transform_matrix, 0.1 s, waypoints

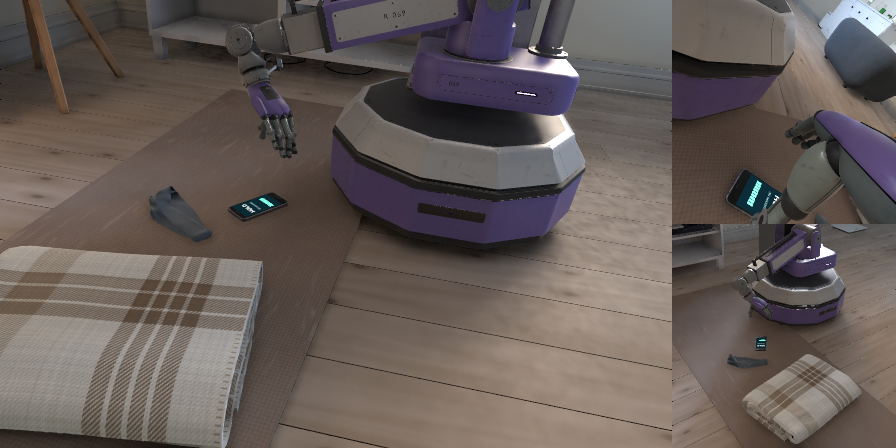R 182 -413 161, 0 0 -100, 59 81 0, 93, tips 15 -10 122, 21 103 119, 4 105 123, -13 106 119, -28 100 99. Camera 1235 -108 635, -84 -12 -53, -19 98 8
matrix: -0.805 0.593 0.000 0.182 0.593 0.805 0.000 -0.413 0.000 0.000 -1.000 0.161; gripper: 0.093; thumb: 0.015 -0.010 0.122; index: 0.021 0.103 0.119; middle: 0.004 0.105 0.123; ring: -0.013 0.106 0.119; little: -0.028 0.100 0.099

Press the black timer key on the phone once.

done
